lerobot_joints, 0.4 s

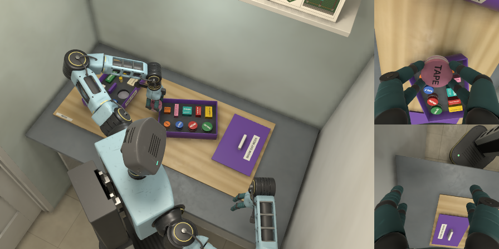R joints 79 67 -72 126 -89 99 105, 382 -237 200, 0 0 -100, -69 72 0, 112, tips 19 -66 131, 19 66 131, -19 66 131, -19 -66 131. L joints 39 110 -52 132 -85 71 71, 309 398 141, 0 0 -100, 71 70 0, 41, tips 19 28 130, 19 -28 131, -19 -28 131, -19 29 131. Torso joints 701. Base. Camera -90 -475 1555, 28 43 -86, 86 -50 3
{"right_j1.pos": 79.4, "right_j2.pos": 67.4, "right_j3.pos": -72.4, "right_j4.pos": 126.4, "right_j5.pos": -88.6, "right_j6.pos": 98.8, "right_j7.pos": 104.6, "right_grip.pos": 100, "right_thumb_x.pos": 18.6, "right_thumb_y.pos": -65.9, "right_thumb_z.pos": 131.2, "right_index_x.pos": 18.6, "right_index_y.pos": 65.7, "right_index_z.pos": 131.2, "right_middle_x.pos": -18.6, "right_middle_y.pos": 65.7, "right_middle_z.pos": 131.2, "right_ring_x.pos": -18.6, "right_ring_y.pos": -65.7, "right_ring_z.pos": 131.2, "left_j1.pos": 39.2, "left_j2.pos": 110.2, "left_j3.pos": -52.5, "left_j4.pos": 131.8, "left_j5.pos": -85.5, "left_j6.pos": 71.2, "left_j7.pos": 70.9, "left_grip.pos": 36, "left_thumb_x.pos": 19.1, "left_thumb_y.pos": 28.4, "left_thumb_z.pos": 130.3, "left_index_x.pos": 18.6, "left_index_y.pos": -28.4, "left_index_z.pos": 130.5, "left_middle_x.pos": -18.6, "left_middle_y.pos": -28.3, "left_middle_z.pos": 130.7, "left_ring_x.pos": -18.6, "left_ring_y.pos": 28.8, "left_ring_z.pos": 130.6, "t1.pos": 701.1, "forward.pos": 0.0, "left.pos": 0.0, "turn_left.pos": 0.0}

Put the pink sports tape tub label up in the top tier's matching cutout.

{"right_j1.pos": 79.4, "right_j2.pos": 67.3, "right_j3.pos": -72.4, "right_j4.pos": 126.4, "right_j5.pos": -88.7, "right_j6.pos": 98.8, "right_j7.pos": 104.6, "right_grip.pos": 100, "right_thumb_x.pos": 18.6, "right_thumb_y.pos": -65.8, "right_thumb_z.pos": 131.2, "right_index_x.pos": 18.6, "right_index_y.pos": 65.7, "right_index_z.pos": 131.2, "right_middle_x.pos": -18.6, "right_middle_y.pos": 65.7, "right_middle_z.pos": 131.2, "right_ring_x.pos": -18.6, "right_ring_y.pos": -65.7, "right_ring_z.pos": 131.2, "left_j1.pos": 42.5, "left_j2.pos": 123.5, "left_j3.pos": -66.5, "left_j4.pos": 119.5, "left_j5.pos": -76.8, "left_j6.pos": 63.0, "left_j7.pos": 43.9, "left_grip.pos": 23, "left_thumb_x.pos": 18.9, "left_thumb_y.pos": 22.7, "left_thumb_z.pos": 129.0, "left_index_x.pos": 18.6, "left_index_y.pos": -17.1, "left_index_z.pos": 128.1, "left_middle_x.pos": -18.6, "left_middle_y.pos": -17.5, "left_middle_z.pos": 128.6, "left_ring_x.pos": -18.6, "left_ring_y.pos": 17.2, "left_ring_z.pos": 127.6, "t1.pos": 701.6, "forward.pos": -0.1, "left.pos": 0.0, "turn_left.pos": 0.0}
